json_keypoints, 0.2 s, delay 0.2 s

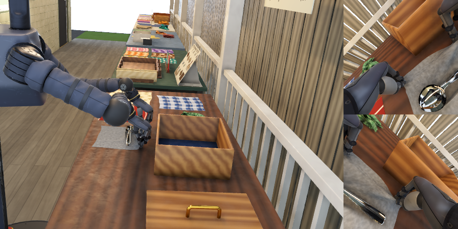R 526 -31 29, 0 0 -100, 98 -18 0, 0, tips 14 40 125, 24 47 125, 7 50 126, -10 43 56, -22 42 51. L 588 170 29, 0 0 -100, -91 42 0, 0, tips 14 -49 123, 21 -51 126, 4 -47 124, -12 -47 122, -28 -49 109. Base. Camera 152 -1453 686, 32 89 -33, 95 -31 8
{"right": {"points": [526.0, -30.5, 149.2, 516.3, -28.9, 29.2, 535.9, -32.5, 29.2], "thumb": [13.8, 39.7, 125.1], "index": [24.1, 47.1, 124.7], "middle": [6.7, 50.3, 125.8], "ring": [-10.3, 42.7, 55.8], "little": [-21.9, 41.9, 50.7]}, "left": {"points": [588.4, 169.9, 149.3, 579.4, 174.0, 29.3, 597.5, 165.5, 29.3], "thumb": [13.7, -48.9, 122.6], "index": [21.3, -51.4, 126.0], "middle": [3.9, -46.6, 124.4], "ring": [-12.5, -47.1, 122.0], "little": [-27.5, -48.8, 109.3]}, "base": [0.0, 0.0, 0.000]}

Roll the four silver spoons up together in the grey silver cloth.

{"right": {"points": [523.7, -30.0, 160.1, 513.8, -28.5, 40.1, 533.5, -32.1, 40.1], "thumb": [21.6, 85.6, 96.9], "index": [15.6, 26.1, 113.4], "middle": [3.2, 28.3, 111.5], "ring": [-10.5, 43.0, 55.7], "little": [-21.4, 41.5, 50.9]}, "left": {"points": [586.6, 170.3, 161.3, 576.7, 175.4, 41.4, 595.2, 166.7, 41.2], "thumb": [14.8, -45.0, 123.6], "index": [20.7, -49.2, 124.9], "middle": [3.9, -49.6, 125.4], "ring": [-12.5, -51.1, 122.0], "little": [-27.5, -52.8, 109.3]}, "base": [0.1, 0.0, 0.000]}
